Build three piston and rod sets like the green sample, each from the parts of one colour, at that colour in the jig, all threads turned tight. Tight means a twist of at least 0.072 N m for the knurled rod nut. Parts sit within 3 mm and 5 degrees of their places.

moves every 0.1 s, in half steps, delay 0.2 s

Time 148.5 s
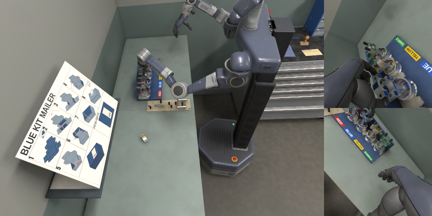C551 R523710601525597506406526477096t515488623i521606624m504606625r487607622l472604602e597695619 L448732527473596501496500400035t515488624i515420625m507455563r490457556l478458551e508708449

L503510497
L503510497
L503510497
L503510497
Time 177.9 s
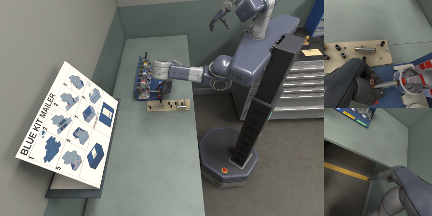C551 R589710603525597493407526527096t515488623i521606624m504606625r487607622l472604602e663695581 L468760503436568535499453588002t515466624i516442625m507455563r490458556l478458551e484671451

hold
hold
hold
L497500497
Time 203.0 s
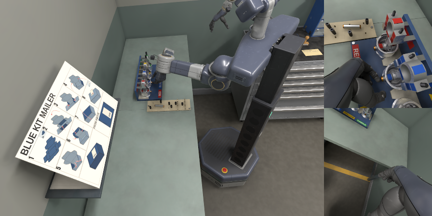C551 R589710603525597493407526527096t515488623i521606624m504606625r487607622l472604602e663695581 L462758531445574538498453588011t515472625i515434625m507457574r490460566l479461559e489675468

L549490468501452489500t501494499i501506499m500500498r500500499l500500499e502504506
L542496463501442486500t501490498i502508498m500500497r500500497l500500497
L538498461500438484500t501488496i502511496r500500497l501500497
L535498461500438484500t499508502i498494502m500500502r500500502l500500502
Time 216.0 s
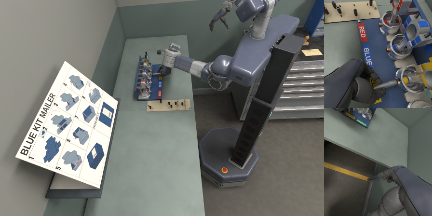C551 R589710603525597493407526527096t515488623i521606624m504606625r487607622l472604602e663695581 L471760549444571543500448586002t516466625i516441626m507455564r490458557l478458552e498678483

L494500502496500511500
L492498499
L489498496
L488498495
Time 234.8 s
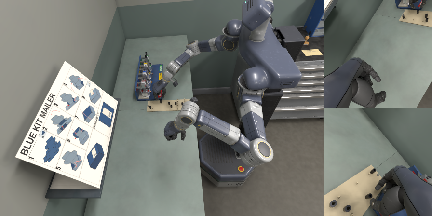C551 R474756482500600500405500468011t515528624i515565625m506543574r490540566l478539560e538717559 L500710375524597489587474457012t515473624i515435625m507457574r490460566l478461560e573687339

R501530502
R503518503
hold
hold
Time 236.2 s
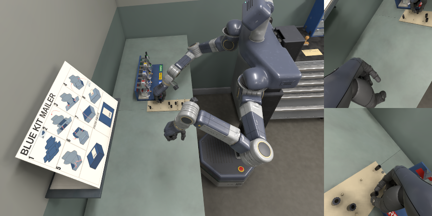C551 R474764482500600500406500467002t515534625i516560626m506543574r490540566l478539560e541721558 L500710375524597489587474457012t515473624i515435625m507457574r490460566l478461560e573687339

Rt500507498i501494498m500500497r500500497
Rm500500497r500500497l501501497
Rm500500497r500500497
Rm500500497l500500498
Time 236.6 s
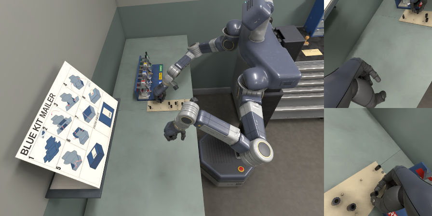C551 R474764482500600500406500467001t515535624i516559625m507543571r490540563l479539557e541721558 L500710375524597489587474457012t515473624i515435625m507457574r490460566l478461560e573687339

R501488502t501506499m500500497r500501498l500501498
R501466502e487480503
R495444504500498500500e480468507
R485430510500494500500e478460508
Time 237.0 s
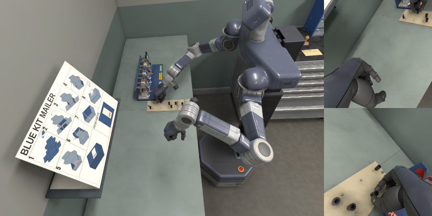C551 R474764482500600500406500467001t515535624i516559625m507544568r490540561l479540555e540721558 L500710375524597489587474457012t515473624i515435625m507457574r490460566l478461560e573687339

R469424522500484500500e479454513
R448420535500474500500e479446516
R433418542498468501500
R429418546498466501500
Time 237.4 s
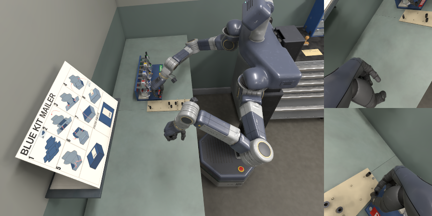C551 R470749485500600500408500461001t515535625i516559625m507544567r490541560l479541554e536713561 L500710375523597489587474457012t515473624i515435625m507457574r490460566l478461560e573687339

R432422544498466501500
R436426542500466503500
R450450533500474503500
R472492519500484503500
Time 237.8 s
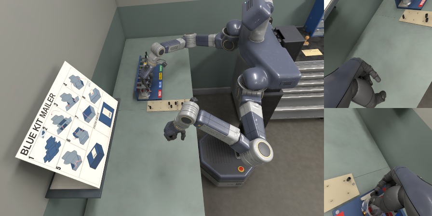C551 R455731494499600499420499440001t515535625i516559625m507544567r490541560l479541554e531701561 L500710375524597489587474457012t515473624i515435625m507457574r490460566l478461560e573687339

R489516509
R500512506500498500500
hold
hold
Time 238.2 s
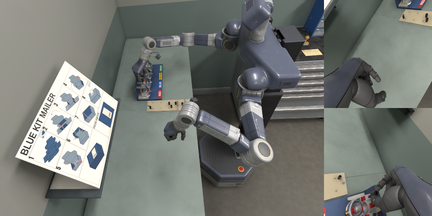C551 R447727499498600499429498430001t515535625i516559625m507544567r490541560l479541554e528698558 L500710375524597489587474457012t515473624i515435625m507457574r490460566l478461560e573687339

hold
R501502502
R503506500
R504510502500498500500
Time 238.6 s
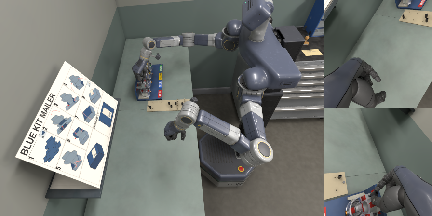C551 R447728499499600499429498429001t515535625i516559625m507544567r490541560l479541554e528698558 L500710375524597489587474457012t515473624i515435625m507457574r490460566l478461560e573687339

R503510503
R503510503
R503506500e501498502
hold
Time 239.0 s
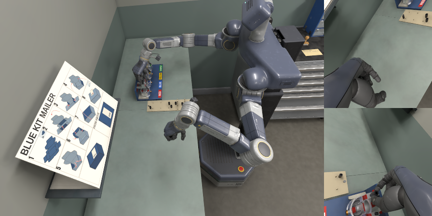C551 R447730499499600499430498429001t515535625i516559625m507544567r490541560l479541554e528699558 L500710375524597489587474457012t515473624i515435625m507457574r490460566l478461560e573687339

hold
Rt501507498i501493498
Rt500501499i500500499m500500502r500500501l500500501
Rt500495500i500505500m500500503r500500502l500500502
Rt498496500i502505500m500500503r500500503
Rt494498500i506502500m500500503r500500503l501499502
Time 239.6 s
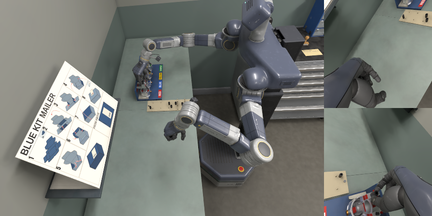C551 R447730499499600499430498429001t515535624i516559625m507544567r490541560l479541554e529699559 L500710375524597489587474457012t515473624i515435625m507457574r490460566l478461560e573687339

Rt490502500i510498500l501499502
Rt489505500i510495500m500500502r500500502
Rt494506500i506494500l500500501
Rt500507500i500493500m500500501r500500502l500500501
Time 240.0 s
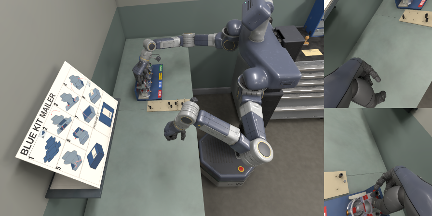C551 R447730499499600499430498429006t509532624i522563625m507543571r490541563l479540556e528699559 L500710375524597489587474457012t515473624i515435625m507457574r490460566l478461560e573687339

Rt505508500i496492499m500500501
Rt507508499i495492498l500500501
Rt506504500i496496499m500500501
Rt506503499
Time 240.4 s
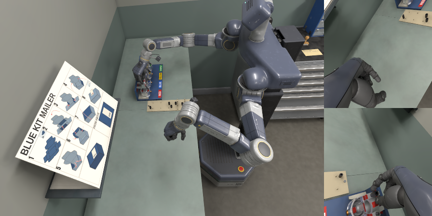C551 R447730499499600499430498429000t504539625i527556625m507543572r490541565l479540558e528699559 L500710375524597489587474457012t515473624i515435625m507457574r490460566l478461560e573687339

Rt506503499i497496498r500500501
R503500503t507503499i497496498
Rt508504499i496496498
Rt509504499i496496498m500500501
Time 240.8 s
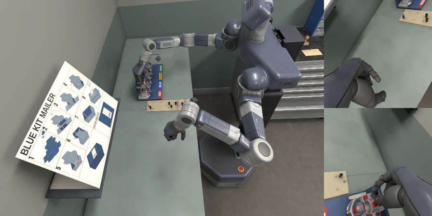C551 R447730499499600499430498429000t507539625i523556626m507543573r490541566l479540558e528699558 L500710375524597489587474457012t515473624i515435625m507457574r490460566l478461560e573687339

Rt508505498i496495498l500500501
Rt507506498
Rt506506498
Rt503498500i499502500
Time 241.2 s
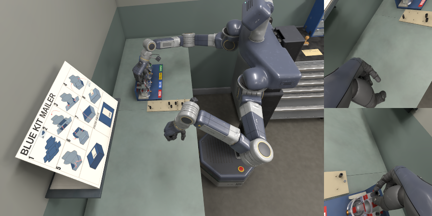C551 R447731499499600499430498429000t512536625i518559626m507543574r490541566l479540559e529699559 L500710375524597489587474457012t515473624i515435625m507457574r490460566l478461560e573687339

Rt502495500i499505500
Rt501495500
Rt496497500i503503500
Rt491501500i509499500
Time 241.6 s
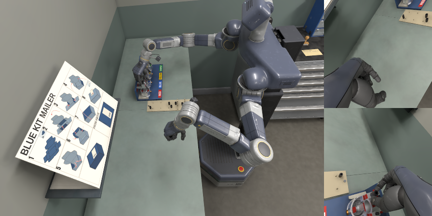C551 R447731499499600499430498429003t516534625i516561626m507544574r490541566l478540559e529699559 L500710375524597489587474457012t515473624i515435625m507457574r490460566l478461560e573687339

Rt488505500i511496500
Rt491507500i509494500
Rt497507499i503494499
Rt503508499i498493499
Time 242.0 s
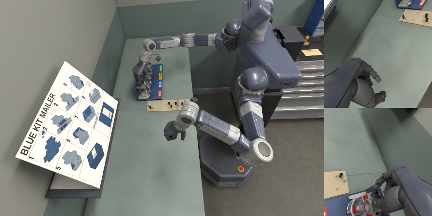C551 R447731499499600499430498429005t508532625i524562626m507544574r490541566l478540559e529699559 L500710375524597489587474457012t515473624i515435625m507457574r490460566l478461560e573687339

Rt506508499i495492498
Rt506504500i496495499
Rt506503500
Ri497496498
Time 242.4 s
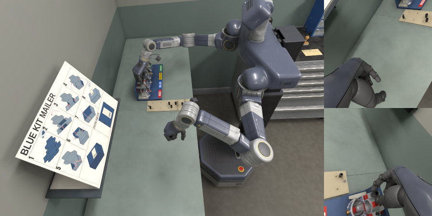C551 R447731499499600499430498429000t506540624i525556625m507544574r490541566l478540559e529699559 L500710375524597489587474457012t515473624i515435625m507457574r490460566l478461560e573687339

Rt507503499i497496498
Rt507503499i496496498
Rt508503498i496495498
Rt508504498i496495498
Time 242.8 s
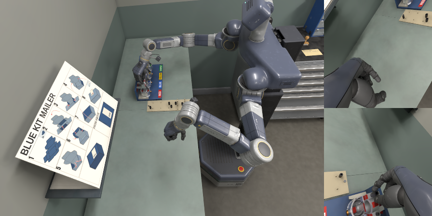C551 R447731499499600499430498429000t507539625i522557626m507544574r490541566l478540559e529699559 L500710375524597489587474457012t515473624i515435625m507457574r490460566l478461560e573687339

Rt508506498i497494498
hold
Rt503499500i498501500
Rt502496500i499504500
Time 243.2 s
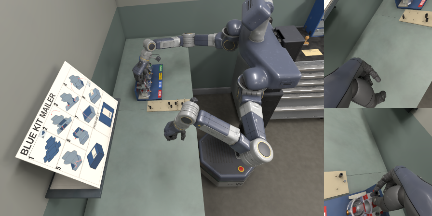C551 R447731499499600499430498429000t513536625i517559625m507544574r490541566l478540559e529699559 L500710375524597489587474457012t515473624i515435625m507457574r490460566l478461560e573687339

Rt502495500i499505500
Rt499497500i502504500
Rt493499500i507501500
Rt488503500i510497500
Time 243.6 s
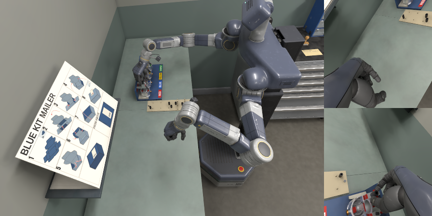C551 R447731499499600499430498429005t516533625i515562625m507544574r490541566l478540559e529699559 L500710375524597489587474457012t515473624i515435625m507457574r490460566l478461560e573687339

Rt488506500i510494500
Rt494507499i505494499
Rt501508499i500493499
Rt506508499i496492498
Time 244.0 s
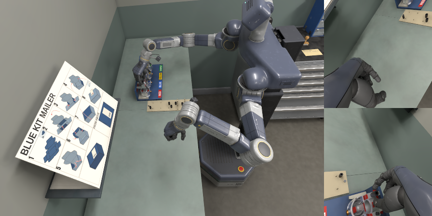C551 R447731499499600499430498429005t507532625i524562626m507544574r490541566l478540559e529699559 L500710375524597489587474457012t515473624i515435625m507457574r490460566l478461560e573687339

Rt507507499i496493498
Rt506503500i497496499
Rt506503500i497496499
Rt507502499
